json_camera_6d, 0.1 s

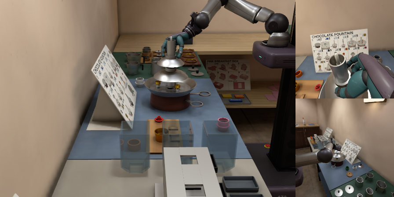R 107 -202 1491, -19 92 -34, -96 -12 23, 38, tips 16 10 124, 14 82 125, 7 44 65, -10 42 57, -22 41 51. Base. Camera 642, -1 -92 -39
{"arm": {"position": [0.107, -0.202, 1.491], "rotation": [-0.176, -0.370, -0.912, -0.965, -0.118, 0.234], "gripper": 0.038, "thumb": [0.016, 0.010, 0.124], "index": [0.014, 0.082, 0.125], "middle": [0.007, 0.044, 0.065], "ring": [-0.010, 0.042, 0.057], "little": [-0.022, 0.041, 0.051]}, "base": [0.000, 0.000, 0.000]}

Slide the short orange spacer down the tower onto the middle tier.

{"arm": {"position": [0.107, -0.202, 1.491], "rotation": [-0.176, -0.370, -0.912, -0.965, -0.118, 0.234], "gripper": 0.041, "thumb": [0.015, 0.008, 0.124], "index": [0.014, 0.085, 0.125], "middle": [0.007, 0.044, 0.070], "ring": [-0.010, 0.041, 0.062], "little": [-0.022, 0.040, 0.054]}, "base": [0.000, 0.000, 0.000]}
